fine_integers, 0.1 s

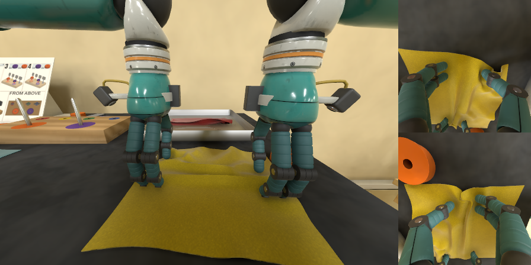R 366 -105 20, -1 0 -100, -100 4 1, 38, tips 0 -28 145, 12 27 147, -12 27 147. L 397 71 21, -2 0 -100, 100 -6 -2, 63, tips 0 41 145, 12 -39 147, -12 -39 147. Base. Head 0 20. Camera 192 0 154, 94 0 -34, 0 -100 0
36568,-10549,1959,21705,-22657,-166,3785,0,-2807,14550,1151,2708,14654,-1152,2668,14666,39683,7098,2074,-22791,-21421,141,6298,0,4081,14528,1152,-3913,14655,-1151,-3940,14691,0,0,0,6,3502

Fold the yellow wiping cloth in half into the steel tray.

36557,-10549,1621,21701,-22656,-167,3850,0,-2819,14561,1151,2664,14611,-1152,2717,14649,39626,7098,1736,-22790,-21416,144,6352,0,4120,14528,1152,-3950,14658,-1152,-3900,14689,-10,-3,5,7,3504
